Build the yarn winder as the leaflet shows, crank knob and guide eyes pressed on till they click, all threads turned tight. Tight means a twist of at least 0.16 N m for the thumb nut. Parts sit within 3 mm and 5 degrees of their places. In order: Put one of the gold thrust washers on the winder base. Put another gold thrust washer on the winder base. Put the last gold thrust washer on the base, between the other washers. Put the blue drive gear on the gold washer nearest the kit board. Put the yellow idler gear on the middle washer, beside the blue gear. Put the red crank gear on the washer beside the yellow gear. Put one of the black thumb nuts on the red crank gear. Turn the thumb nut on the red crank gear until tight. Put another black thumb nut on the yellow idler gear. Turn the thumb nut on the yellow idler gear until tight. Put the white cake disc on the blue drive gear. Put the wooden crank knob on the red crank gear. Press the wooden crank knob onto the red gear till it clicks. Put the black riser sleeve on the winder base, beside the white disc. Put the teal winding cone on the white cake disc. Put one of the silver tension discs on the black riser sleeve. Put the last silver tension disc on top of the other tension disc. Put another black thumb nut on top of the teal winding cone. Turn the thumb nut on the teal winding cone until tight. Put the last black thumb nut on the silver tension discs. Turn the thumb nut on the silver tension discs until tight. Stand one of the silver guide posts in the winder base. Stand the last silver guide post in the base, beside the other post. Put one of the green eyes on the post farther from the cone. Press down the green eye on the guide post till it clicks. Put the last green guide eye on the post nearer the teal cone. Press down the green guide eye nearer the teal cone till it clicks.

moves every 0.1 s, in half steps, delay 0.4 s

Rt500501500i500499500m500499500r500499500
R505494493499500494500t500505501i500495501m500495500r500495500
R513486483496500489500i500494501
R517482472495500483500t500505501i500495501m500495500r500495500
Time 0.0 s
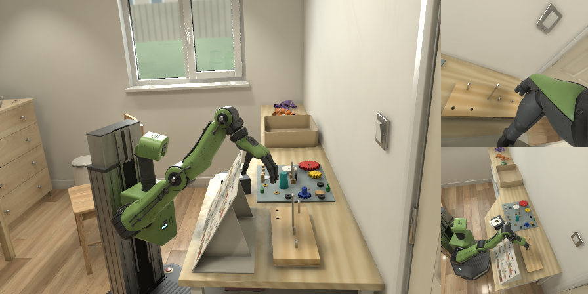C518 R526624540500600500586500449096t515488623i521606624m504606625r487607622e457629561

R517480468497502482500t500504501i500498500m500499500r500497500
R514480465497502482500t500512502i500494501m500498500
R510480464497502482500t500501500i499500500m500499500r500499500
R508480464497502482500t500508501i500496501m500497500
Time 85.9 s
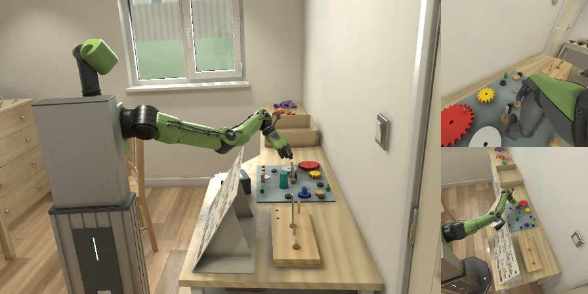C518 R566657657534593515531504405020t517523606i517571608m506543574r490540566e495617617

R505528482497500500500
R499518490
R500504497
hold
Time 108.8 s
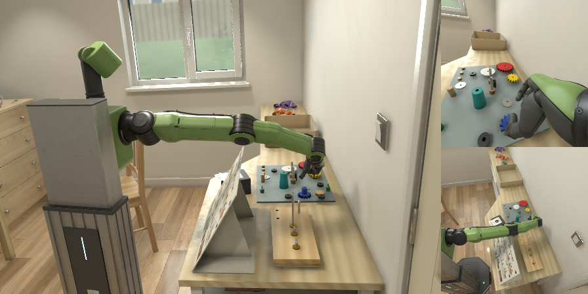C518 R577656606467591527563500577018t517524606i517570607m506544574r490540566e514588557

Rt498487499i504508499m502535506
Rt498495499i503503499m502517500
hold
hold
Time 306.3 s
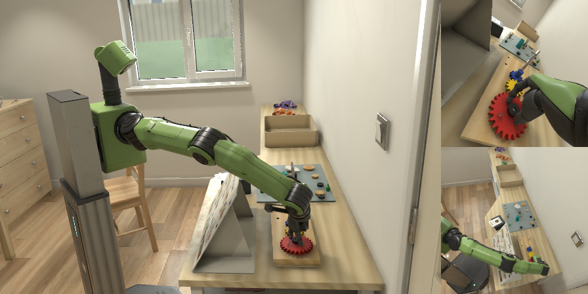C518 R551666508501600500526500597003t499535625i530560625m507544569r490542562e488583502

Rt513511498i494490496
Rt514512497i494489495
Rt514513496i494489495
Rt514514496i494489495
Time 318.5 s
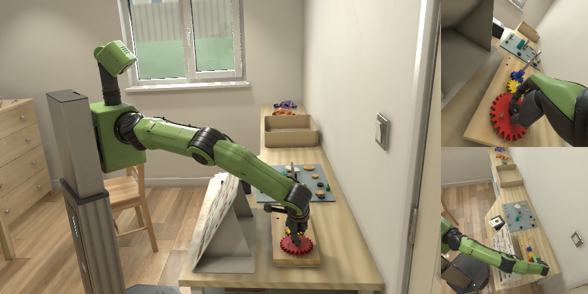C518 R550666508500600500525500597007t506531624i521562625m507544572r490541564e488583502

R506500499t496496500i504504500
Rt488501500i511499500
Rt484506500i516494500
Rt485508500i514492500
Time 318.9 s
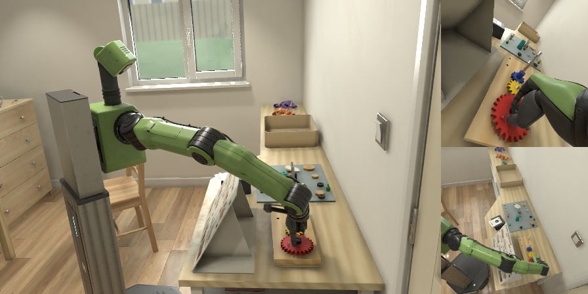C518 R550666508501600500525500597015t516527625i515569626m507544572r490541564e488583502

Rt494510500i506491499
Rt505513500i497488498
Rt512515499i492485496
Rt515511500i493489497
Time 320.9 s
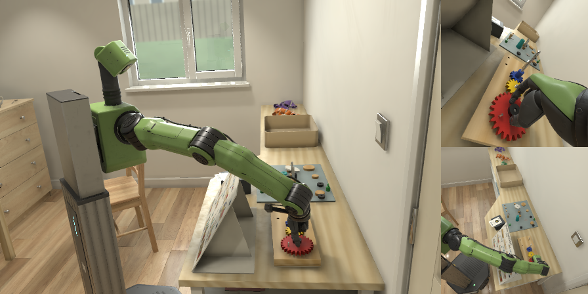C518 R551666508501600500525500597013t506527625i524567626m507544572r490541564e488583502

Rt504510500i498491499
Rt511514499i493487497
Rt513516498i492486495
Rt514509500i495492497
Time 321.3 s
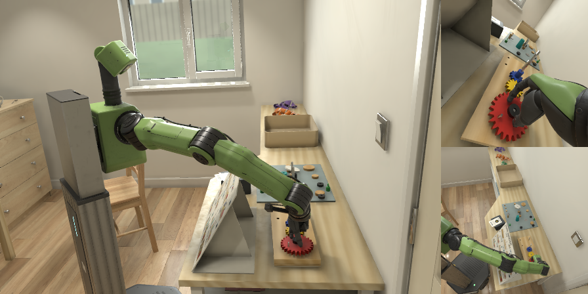C518 R551666508501600500526500597011t498529625i531566626m507544572r490541564e488583502

Ri495492497
hold
Rt513510499i495492497
hold
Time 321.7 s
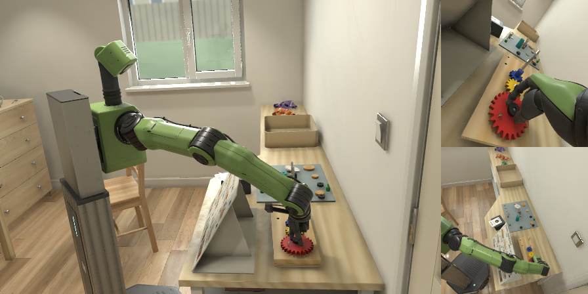C518 R551666507501600500526500597000t500535625i529557625m507544572r490541564e488583502

Ri496492497
Ri496492497
Rt514510499
hold
Rt501499500i502505500
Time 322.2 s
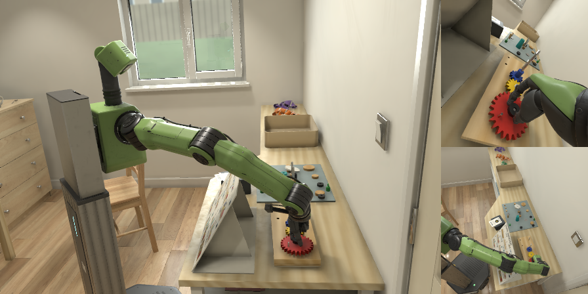C518 R551666507501600500525500597003t500534624i527558625m507544572r490541564e488583502

Rt499497500i504507500
Ri504507501
Rt499499501i503503501
Rt499501500i503500500
Rt498502500i502498500
Rt499503500i501497500
Rt503506500i498494499
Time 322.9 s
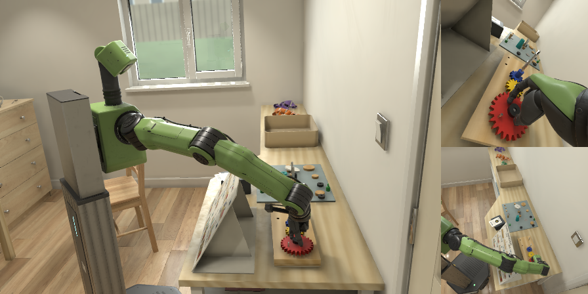C518 R551666508501600500525500597009t498531624i530565626m507544572r490541564e488583502

Rt509511500i494489498
Rt513515499i492486496
Rt515510500i494491497
hold
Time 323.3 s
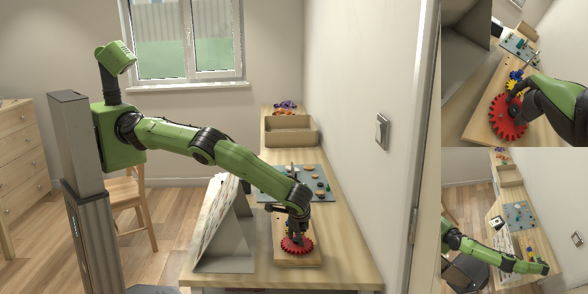C518 R551666508501600500526500597007t496532625i533564626m507544572r490541564e488583502

hold
Ri496492497
hold
hold
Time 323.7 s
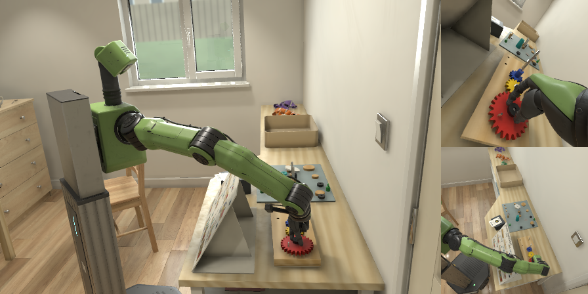C518 R551666507501600500526500597001t499535625i529558625m507544572r490541564e488583502

Rt514510499
Ri496492497
hold
Rt511513498i496491496
Rt505506500i499497499
Rt499499500i503505500
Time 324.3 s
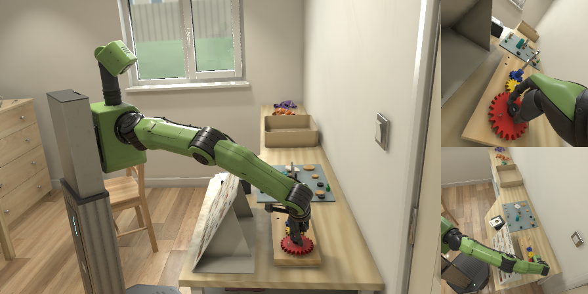C518 R551666507501600500525500597002t500534625i528558625m507544572r490541564e488583502

Rt499496501i504507501
Rt503494501i501509501
Rt509493500i494509500
Rt514493500i488507500
Rt513495500i487504500
Rt499500500i501499500
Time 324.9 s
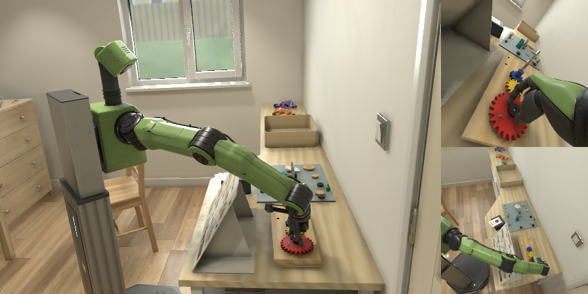C518 R551666508501600500525500597005t497533624i530562625m507544572r490541564e488583502

Rt503498500i497499500m499499502r500500501
Rt504498499i497500499r500500502
hold
Rt502498500i497502500m500500501
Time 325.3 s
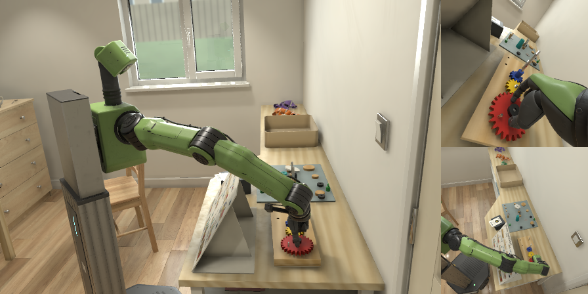C518 R551666508501600500526500597018t511525625i519571626m507544572r490541564e488583502

R500498500i499501500
R500486500500492500500t500499500
R502470500500484500500
R514462502498494500500
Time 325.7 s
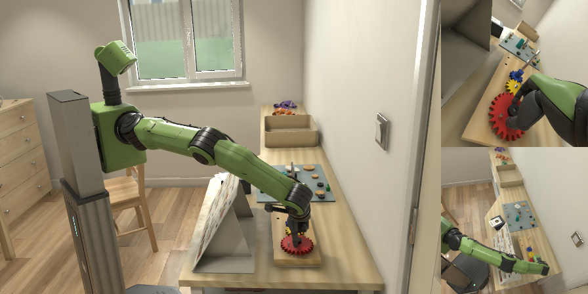C518 R551666508501600500526500597019t514523624i516571625m506543574r490540566e488583502

R530464503498512500500
R539470506498526500500
R541476508500532500500
R541480508500534500500
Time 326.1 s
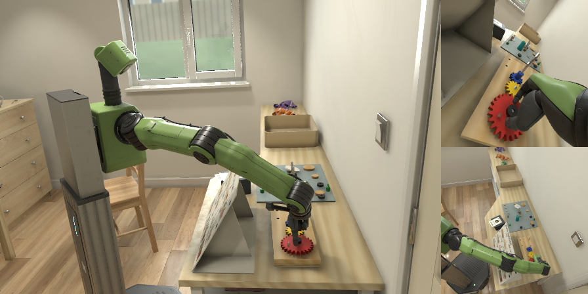C518 R551663508501600500521500598021t515522624i515572625m506543574r490541566e489582503

R541484508500536498500
R539484508502534498500
R535484508502530498500
R523490506500520500500
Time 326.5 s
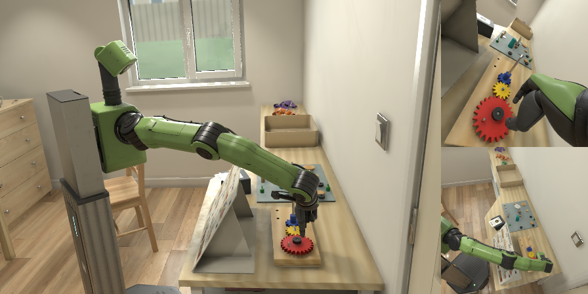C518 R559656509500600499537501593021t515522624i515572625m506543574r490541566e491579505

R510496503500508500500
hold
hold
hold
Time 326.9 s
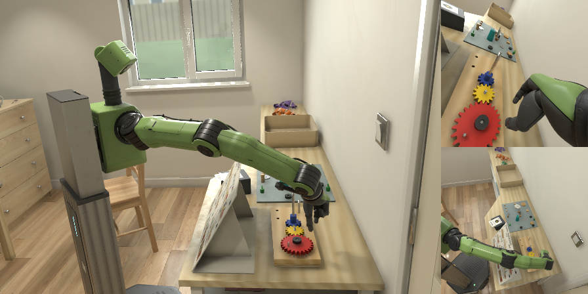C518 R566654510501600500555500583021t515522624i515572625m506543574r490541566e491578506

B500500508
B500500522
R500498504 B500500540
B500500555
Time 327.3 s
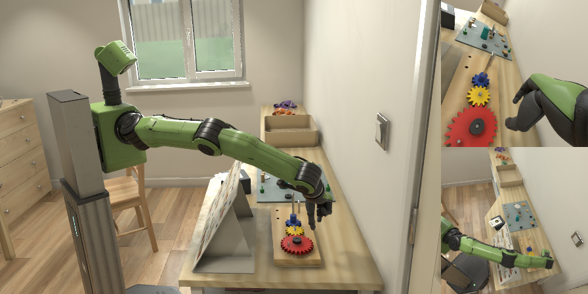C518 R567653510501600500558500581021t515522624i515572625m506543574r490541566e491578506

R502498506 B500500567
R500500504 B500500573
B501500573
B501500570
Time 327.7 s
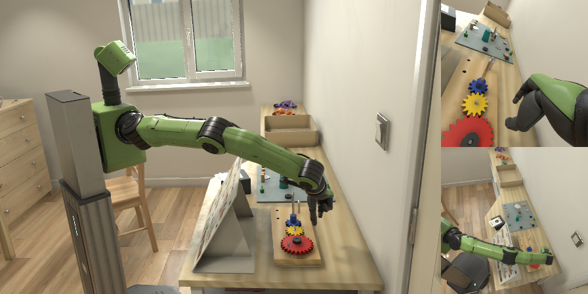C518 R571653520501600500554500584021t515522624i515572625m506543574r490541566e495578512

B500500562
B500500550
B500500533
R499498496 B500500517
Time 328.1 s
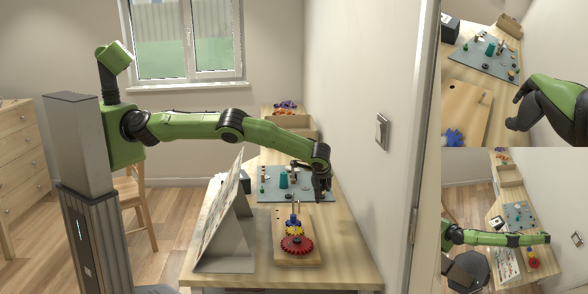C518 R580653558501600500536500593021t515522624i515572625m506543574r490541566e507577535

R501500496
R500500494
hold
hold
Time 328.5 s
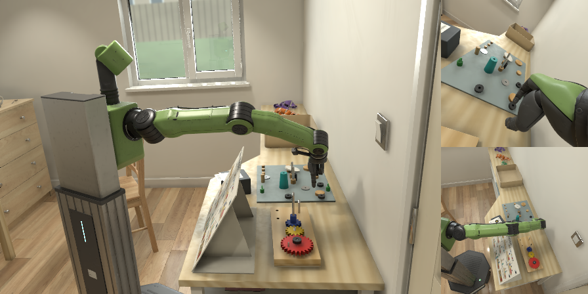C518 R581653587501600500522500598021t515522624i515572625m506543574r490541566e513577554

hold
R488510517500496500500t500497500i499503500
R474522536502490501500
R461530551502486501500i500502500
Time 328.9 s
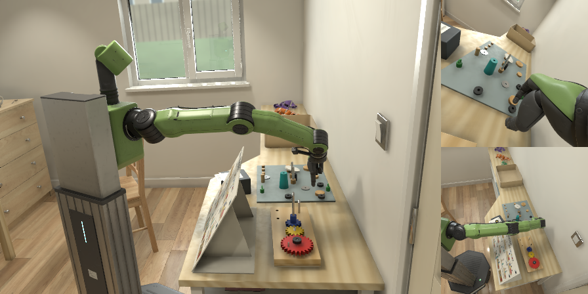C518 R581653588501600500521500598021t515522624i515572625m506543574r490541566e514578555

R456534555502484501500
R451536552500484500500
R448540547501486498500
R452540533500490500500
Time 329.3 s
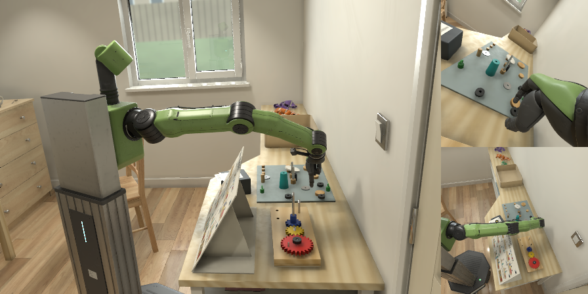C518 R579655591501600500518500598024t515520624i515574625m506543574r490541566e514577555

R456540520
R466536508499498502500
R474528503
R485516500
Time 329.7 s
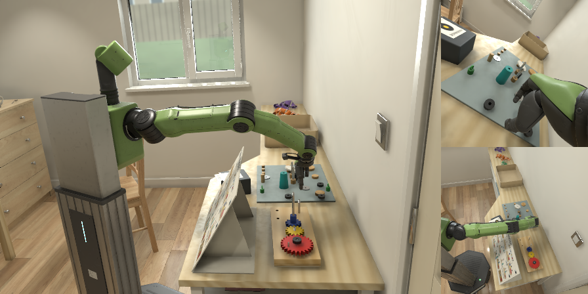C518 R570663602501600501507499600025t515519624i515574625m506543574r490541566e514576556

hold
R498500499
hold
R500500500
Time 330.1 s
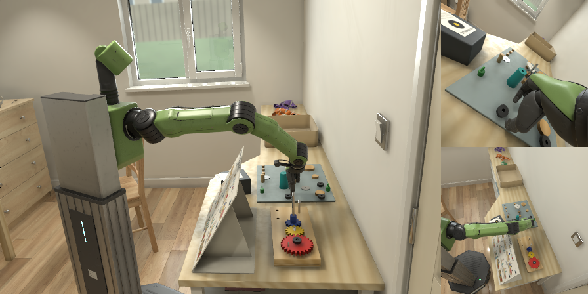C518 R562670605500600500505500600025t515519624i515574625m506543574r490541566e514577555

R496510501500506500500
R491522501500512500500
R489524501500514500500
R492520500500514500500
R496512501
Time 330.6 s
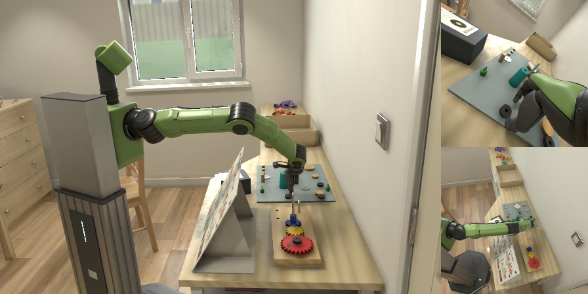C518 R562671604500600500505500600025t515519624i515574625m506543574r490541566e514578554

hold
hold
Rt501505500i500496500
hold
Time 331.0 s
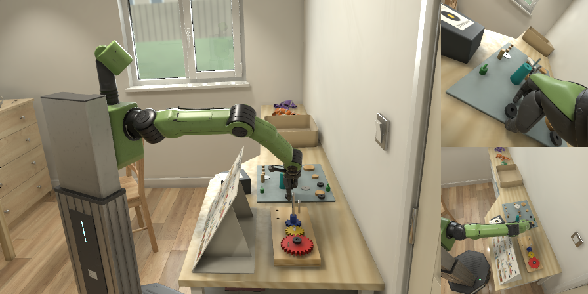C518 R560676604500600500515500599025t515519624i515574625m506543574r490541566e513579553

Rt500505500i499496500
Rt500504500i500496500
Rt500504500i500496500
Rt500504500i500495500
Rt500504500i500495500
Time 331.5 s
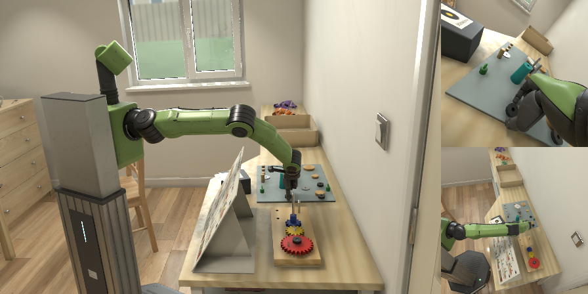C518 R560676605500600500515500599020t515522624i515572625m506543574r490541566e513579552

Rt500503499i500497499
Rt500508498i501492498m500500498r500500498
Rt501513496i502487496m500500497r500500497
R500498500t501513496m500500497
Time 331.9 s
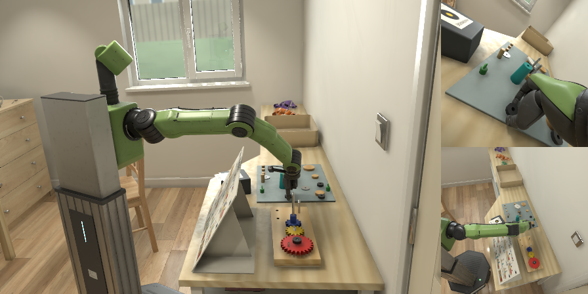C518 R560676605500600500515500599014t515526624i515568626m506543574r490541566e513579552

R500492500500494500500t501514496i502486496m500500497r500500497
R500486500500486500500m500500497r500500497
R500478500500476500500m500500497
R498474499500472500500m500500497r500500497
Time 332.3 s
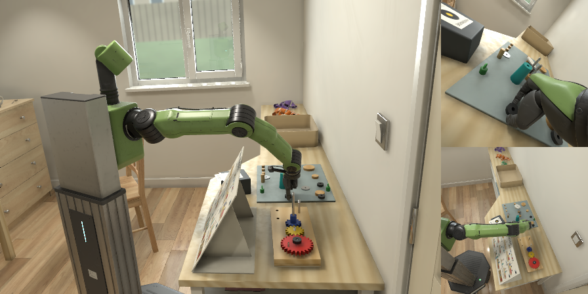C518 R560676605500600500515500599012t515528624i515567625m506544573r490541564e513579552

R498480499500480500500
Rm500500497r500501497
R500498500
Rm500500497r500501498
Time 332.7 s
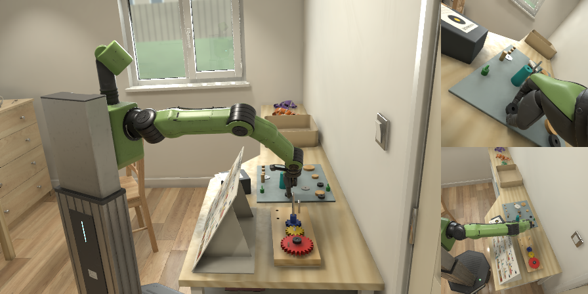C518 R560673605500600500506500600011t516529624i516566625m506544569r490541561e513579554

R501496502
R510484514499506502500
R520468529499512502500m500501499r500501499
R529456542500520500500
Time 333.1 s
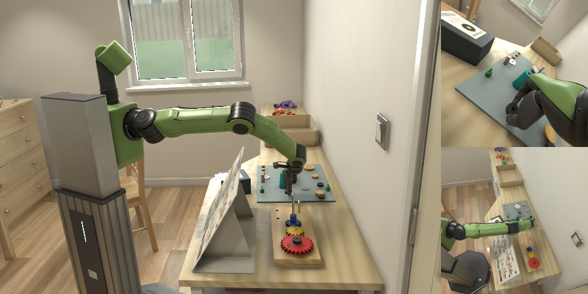C518 R560671605500600500497500600011t516529624i516566625m506544566r490541558e514578555

R533452550500524500500
R533454550500530500500
R533460550500532500500
R531466549500534500500
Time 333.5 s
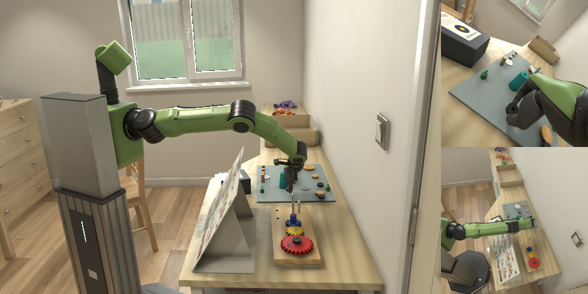C518 R562668607499600500501500600012t516528624i515566625m506544564r490542556e514576557

R527470548500532500500
R523476541501528498500
R517482532501522498500
R511490518
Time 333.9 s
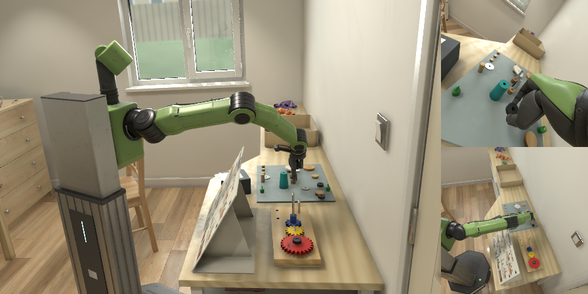C518 R569658618499600500524500597012t516529624i515566625m506545563r490543556e514569565

R504496507501504498500
hold
hold
hold
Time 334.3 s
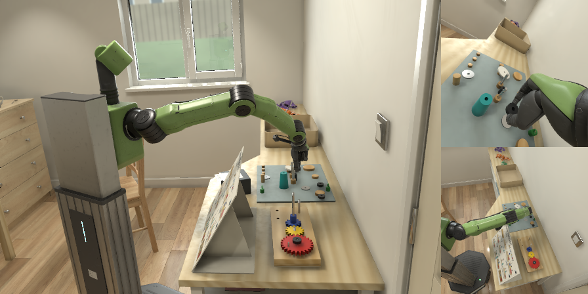C518 R573653625500600500540500592012t516529624i515566625m506545563r490543556e514566570

B500500493
B500500481
R501500498 B500500466
R502500494 B500500453
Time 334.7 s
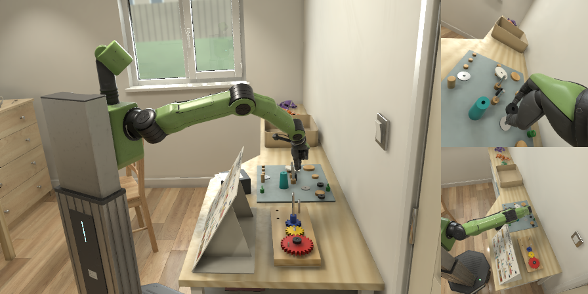C518 R574653626500600500541500591012t516529624i515566625m506545563r490543556e514566571

B500500441
R499500496502502502500 B500500432
B500500426
B500500422
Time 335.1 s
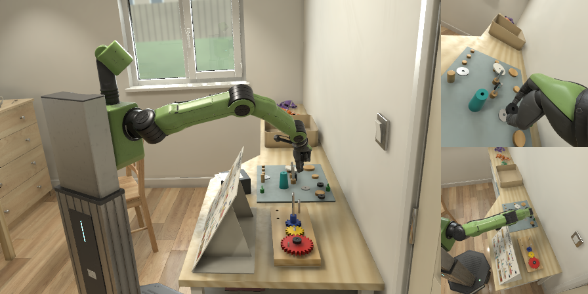C518 R576653618500600500546500589012t516529624i515566625m506545563r490543556e514566565

R500498500 B500500420
B500500421
B500500425
B500500432
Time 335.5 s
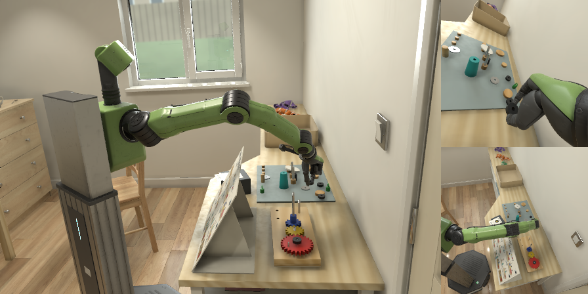C518 R578653582499600500562500579012t516529624i515566625m506545563r490543556e508566542

B500500441
B500500452
R501500504 B500500465
B500500478
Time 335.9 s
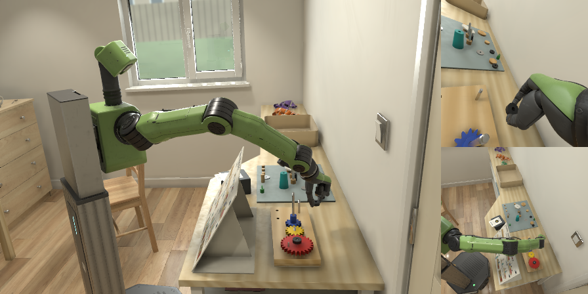C518 R572653535500600501579500561012t516529624i515566625m506545563r490543556e492566511

R501500504498498501500
R502500506
hold
hold
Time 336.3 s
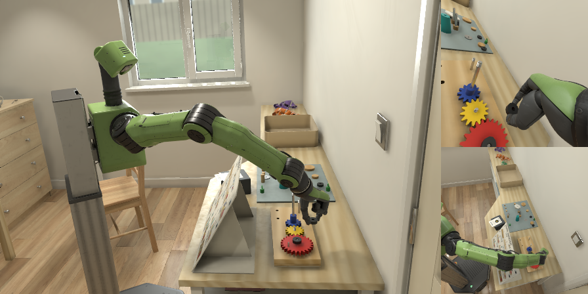C518 R565653513500600501586500551012t516529624i515566625m506545563r490543556e485566501

hold
hold
R490510522500498500500
R482522542501498497500t500513497
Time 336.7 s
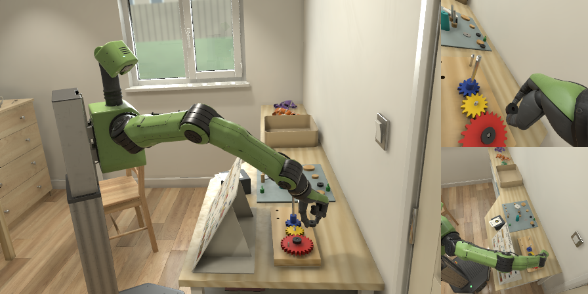C518 R564653511500600500586500550012t516529624i515566625m506545563r490543556e484566500

R474528555501496497500
R471528554
R473524547
R478520537
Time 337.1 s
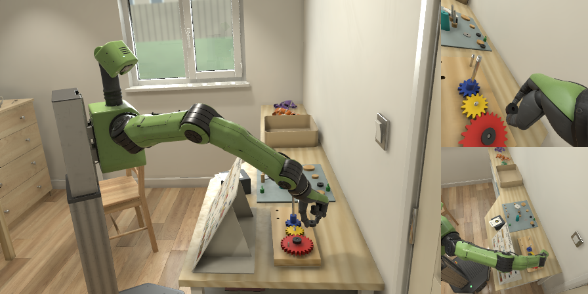C518 R563655514500600500586500551012t516528624i515566625m506545563r490543556e484565500

R488510521
hold
hold
hold
